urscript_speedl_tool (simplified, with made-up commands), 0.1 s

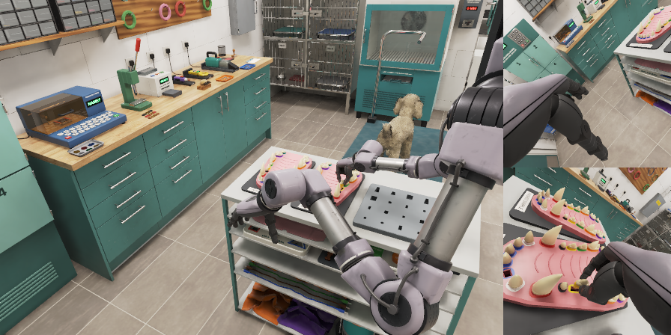R 352 848 1250, -4 100 2, -48 -4 88, 1, tips 14 34 124, 21 56 126, 5 45 63, -12 43 55, -28 40 51. L -14 625 708, 0 100 0, 69 0 -72, 96, tips 15 12 123, 26 -105 124, 5 -106 125, -16 -106 122, -40 -102 103. Base. Camera 922, -3 52 85, 100 5 0

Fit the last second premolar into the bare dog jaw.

right: speedl(in_tool([0.000, 0.000, 0.000, 0.00, 0.00, 0.00]), a=5)
right: rq_move(255)
right: set_thumb([0.000, 0.000, 0.000])
right: set_index([0.000, 0.000, 0.000])
right: set_middle([0.000, 0.000, 0.000])
right: set_ring([0.000, 0.000, 0.000])
right: set_little([0.000, 0.000, 0.000])
left: speedl(in_tool([0.000, 0.000, 0.000, 0.00, 0.00, 0.00]), a=5)
left: rq_move(0)
left: set_thumb([0.000, 0.000, 0.000])
left: set_index([0.000, 0.000, 0.000])
left: set_middle([0.000, 0.000, 0.000])
left: set_ring([0.000, 0.000, 0.000])
left: set_little([0.000, 0.000, 0.000])
set_base([0.000, 0.000, 0.00])
